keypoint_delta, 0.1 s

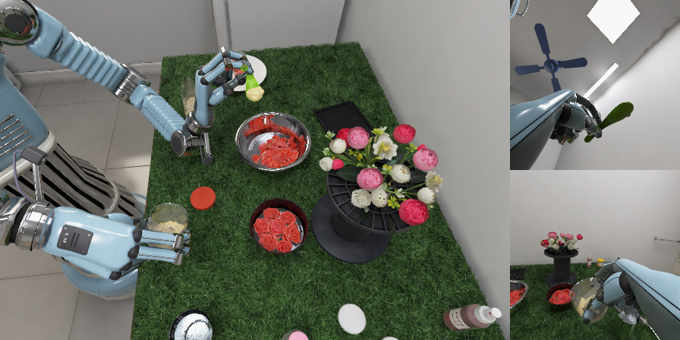R -168 470 178, 25 85 46, 91 -4 -42, 58, tips 17 53 128, 26 129 128, 7 127 127, -10 65 58, -22 63 51. L -26 398 501, 96 -13 26, 16 98 -9, 0, tips 15 -81 126, 24 -92 127, 6 -92 127, -10 -65 57, -22 -63 51. Camera 701, -1 84 54, 100 2 0

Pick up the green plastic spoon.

R490523487528484512498486520t501513499i499488500m500490499r500500500l501500500 L519503518494502520494502520t503483493i498513495m500510496r500500500l501501501
